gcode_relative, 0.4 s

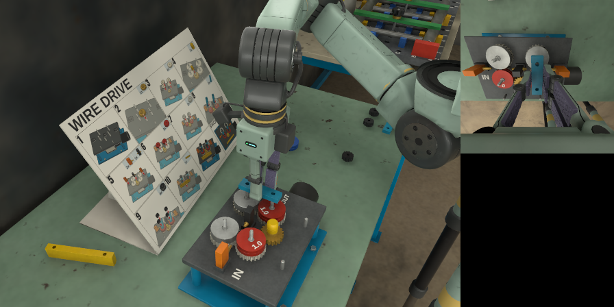R 466 225 974, 0 0 -100, 1 -100 0, 19. Base. Camera 263 681 1467, 38 -66 -65, -87 -49 0

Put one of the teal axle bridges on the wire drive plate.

G91 G1 X0.2 Y-0.1 Z-17.4 A0.0 B0.0 C0.0 S0.0
